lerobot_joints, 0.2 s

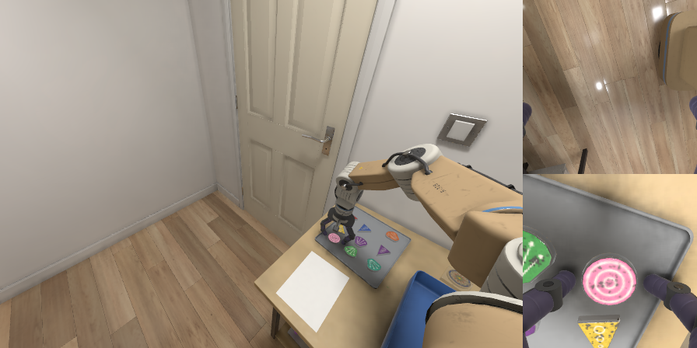R joints 79 51 -126 55 -47 17 79, 381 -543 20, 0 0 -100, 90 43 0, 56, tips 0 -37 146, 0 36 147. L joints 131 23 78 107 71 33 -140, 135 615 339, 0 0 -100, 0 -100 0, 126, tips 0 75 146, 0 -74 147. Torso joints 549. Base. Head -30 35. Camera 94 -44 675, 71 -41 -58, -50 -87 0
{"right_j1.pos": 79.1, "right_j2.pos": 50.9, "right_j3.pos": -126.3, "right_j4.pos": 55.4, "right_j5.pos": -46.9, "right_j6.pos": 17.1, "right_j7.pos": 78.7, "right_grip.pos": 44, "right_thumb_x.pos": 0.0, "right_thumb_y.pos": -36.6, "right_thumb_z.pos": 146.2, "right_index_x.pos": 0.0, "right_index_y.pos": 35.8, "right_index_z.pos": 146.7, "left_j1.pos": 131.1, "left_j2.pos": 23.4, "left_j3.pos": 78.3, "left_j4.pos": 107.2, "left_j5.pos": 71.5, "left_j6.pos": 32.7, "left_j7.pos": -139.9, "left_grip.pos": 100, "left_thumb_x.pos": 0.0, "left_thumb_y.pos": 74.5, "left_thumb_z.pos": 146.0, "left_index_x.pos": 0.0, "left_index_y.pos": -74.1, "left_index_z.pos": 146.5, "t1.pos": 548.9, "forward.pos": 0.0, "left.pos": 0.0, "turn_left.pos": 0.0, "pan.pos": -29.9, "tilt.pos": 35.1}

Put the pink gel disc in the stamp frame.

{"right_j1.pos": 79.1, "right_j2.pos": 50.9, "right_j3.pos": -126.2, "right_j4.pos": 55.5, "right_j5.pos": -46.8, "right_j6.pos": 17.0, "right_j7.pos": 78.7, "right_grip.pos": 43, "right_thumb_x.pos": 0.0, "right_thumb_y.pos": -34.2, "right_thumb_z.pos": 146.2, "right_index_x.pos": 0.0, "right_index_y.pos": 33.5, "right_index_z.pos": 146.7, "left_j1.pos": 131.1, "left_j2.pos": 23.4, "left_j3.pos": 78.3, "left_j4.pos": 107.2, "left_j5.pos": 71.5, "left_j6.pos": 32.7, "left_j7.pos": -139.9, "left_grip.pos": 100, "left_thumb_x.pos": 0.0, "left_thumb_y.pos": 74.5, "left_thumb_z.pos": 146.0, "left_index_x.pos": 0.0, "left_index_y.pos": -74.1, "left_index_z.pos": 146.5, "t1.pos": 548.9, "forward.pos": 0.0, "left.pos": 0.0, "turn_left.pos": 0.0, "pan.pos": -29.8, "tilt.pos": 35.1}
